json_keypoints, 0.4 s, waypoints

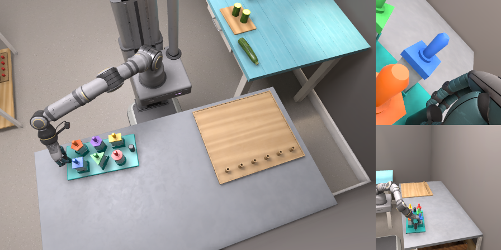R 379 -495 901, 0 1 -100, 99 -11 0, 17, tips 14 24 104, 22 53 106, 6 54 105. Base. Camera 843 -123 1988, -38 17 -91, 33 94 4
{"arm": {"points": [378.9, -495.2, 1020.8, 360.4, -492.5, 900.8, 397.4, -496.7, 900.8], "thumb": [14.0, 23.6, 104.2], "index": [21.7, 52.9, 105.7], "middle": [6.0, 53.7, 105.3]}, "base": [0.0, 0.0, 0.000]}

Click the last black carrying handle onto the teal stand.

{"arm": {"points": [378.3, -494.1, 1018.5, 367.3, -492.5, 898.5, 389.2, -495.0, 898.5], "thumb": [17.6, 56.2, 88.4], "index": [17.6, 34.4, 98.0], "middle": [4.8, 39.1, 98.6]}, "base": [0.0, 0.1, 0.000]}
